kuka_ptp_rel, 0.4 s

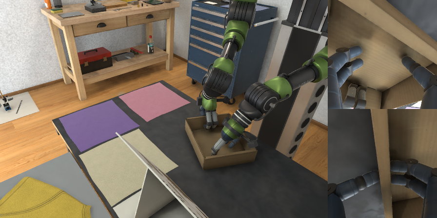R joints -35 13 57 -19 -97 -34, 423 -8 7, 5 13 -99, 32 94 14, 11, tips 0 -11 124, 12 17 129, -12 17 129. L joints -7 -6 81 1 -34 -159, 468 133 22, 1 -26 -97, 99 16 -3, 65, tips 0 41 145, 12 -41 147, -12 -40 146. Torso joints 820. Base. Camera 962 540 617, -43 -70 -58, -86 51 1

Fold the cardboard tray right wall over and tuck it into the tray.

R: PTP_REL {A1 0.16, A2 -0.60, A3 1.25, A4 -0.10, A5 -0.57, A6 -0.36}
R: GRIP(0.0)
R: SET_thumb({thumb_x 0.0, thumb_y -5.6, thumb_z 5.6})
R: SET_index({index_x 0.0, index_y 6.1, index_z 4.5})
R: SET_middle({middle_x 0.0, middle_y 5.9, middle_z 4.4})
L: PTP_REL {A1 0.01, A2 0.02, A3 -0.05, A4 0.02, A5 0.02, A6 -0.02}
L: GRIP(63.1)
